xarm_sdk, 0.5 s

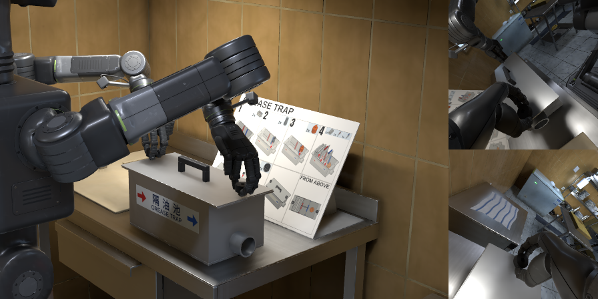R 449 -194 175, 0 0 -100, -13 -99 0, 24, tips 14 27 124, 24 67 125, 6 65 125, -10 42 56, -22 42 51. L 455 142 175, 0 -1 -100, 14 99 -1, 23, tips 17 -28 124, 24 -65 125, 6 -66 125, -10 -42 56, -22 -42 51. Base. Camera -601 -1309 723, 64 71 -29, 75 -66 1
right.set_servo_cartesian([448.9, -193.8, 175.2, -180.0, 0.2, -7.6])
right.set_gripper_position(209)
right.move_thumb(14.2, 27.4, 124.0)
right.move_index(24.1, 66.6, 125.0)
right.move_middle(6.0, 65.4, 125.1)
right.move_ring(-10.3, 41.6, 56.1)
right.move_little(-21.8, 41.7, 50.7)
left.set_servo_cartesian([454.7, 142.0, 175.1, -179.2, -0.1, 172.2])
left.set_gripper_position(205)
left.move_thumb(16.5, -27.6, 123.8)
left.move_index(24.2, -65.3, 124.9)
left.move_middle(5.7, -66.2, 124.7)
left.move_ring(-9.9, -42.0, 56.4)
left.move_little(-21.6, -41.8, 50.9)
base.move(0.0, 0.0, 0.0)

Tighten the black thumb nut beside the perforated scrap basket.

right.set_servo_cartesian([449.7, -195.9, 175.3, -180.0, 0.4, -7.7])
right.set_gripper_position(76)
right.move_thumb(18.5, 50.4, 116.0)
right.move_index(22.1, 56.6, 122.0)
right.move_middle(5.9, 56.1, 121.7)
right.move_ring(-10.3, 43.5, 56.1)
right.move_little(-21.0, 40.9, 51.1)
left.set_servo_cartesian([455.0, 141.7, 174.9, -179.2, -0.1, 172.2])
left.set_gripper_position(71)
left.move_thumb(14.3, -51.6, 114.9)
left.move_index(22.5, -54.3, 121.6)
left.move_middle(5.7, -55.6, 120.2)
left.move_ring(-9.9, -43.1, 55.2)
left.move_little(-21.0, -41.2, 51.4)
base.move(0.1, 0.0, 0.0)
